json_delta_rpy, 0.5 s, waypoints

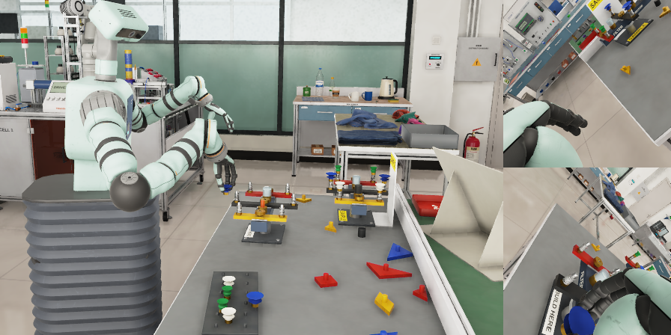R 377 -208 975, 7 0 -100, 62 78 5, 17, tips 13 23 104, 20 53 105, 5 52 105. L 400 411 1038, 0 0 -100, -98 17 0, 81, tips 13 10 103, 18 -89 104, 3 -90 105. Base. Camera 252 -1683 1382, 13 96 -23, 99 -13 1

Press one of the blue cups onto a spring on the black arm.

{"right": {"position": {"x": 37.7, "y": 88.1, "z": 0.7}, "rotation": {"roll": 0.4, "pitch": -1.3, "yaw": 2.5}, "grip": 0.02, "thumb": {"thumb_x": 1.8, "thumb_y": 12.9, "thumb_z": -3.4}, "index": {"index_x": -1.1, "index_y": -6.8, "index_z": -1.8}, "middle": {"middle_x": -0.3, "middle_y": -7.1, "middle_z": -2.7}}, "left": {"position": {"x": 0.2, "y": 0.9, "z": -0.4}}, "base": {"forward": -0.1, "left": -0.1, "turn_left": 0.0}}
